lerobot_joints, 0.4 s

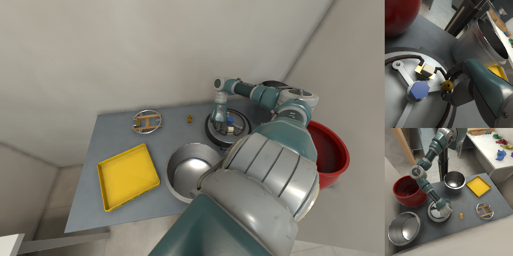R joints -7 70 -8 77 99 -98 -137, 287 -484 97, 0 0 -100, -56 83 0, 28, tips 15 27 124, 24 71 125, 6 69 125, -10 43 56, -22 42 51. Torso joints 773. Base. Head -48 56. Camera 100 -59 732, 37 -41 -83, -74 -67 0
{"j1.pos": -7.2, "j2.pos": 70.3, "j3.pos": -8.3, "j4.pos": 76.8, "j5.pos": 98.8, "j6.pos": -97.9, "j7.pos": -137.1, "grip.pos": 29, "thumb_x.pos": 15.1, "thumb_y.pos": 27.1, "thumb_z.pos": 124.2, "index_x.pos": 23.6, "index_y.pos": 71.2, "index_z.pos": 125.2, "middle_x.pos": 6.2, "middle_y.pos": 68.8, "middle_z.pos": 125.3, "ring_x.pos": -10.1, "ring_y.pos": 43.3, "ring_z.pos": 55.8, "little_x.pos": -21.8, "little_y.pos": 41.6, "little_z.pos": 50.5, "t1.pos": 773.1, "forward.pos": 0.0, "left.pos": 0.0, "turn_left.pos": 0.0, "pan.pos": -48.0, "tilt.pos": 55.9}

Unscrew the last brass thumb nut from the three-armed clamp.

{"j1.pos": -38.8, "j2.pos": 64.3, "j3.pos": 24.0, "j4.pos": 83.4, "j5.pos": 109.6, "j6.pos": -74.7, "j7.pos": -101.7, "grip.pos": 37, "thumb_x.pos": 15.6, "thumb_y.pos": 21.9, "thumb_z.pos": 124.2, "index_x.pos": 23.6, "index_y.pos": 71.5, "index_z.pos": 125.1, "middle_x.pos": 6.1, "middle_y.pos": 71.5, "middle_z.pos": 125.2, "ring_x.pos": -10.0, "ring_y.pos": 39.1, "ring_z.pos": 63.2, "little_x.pos": -21.0, "little_y.pos": 39.4, "little_z.pos": 58.3, "t1.pos": 773.4, "forward.pos": 0.0, "left.pos": 0.1, "turn_left.pos": 0.0, "pan.pos": -48.0, "tilt.pos": 55.9}
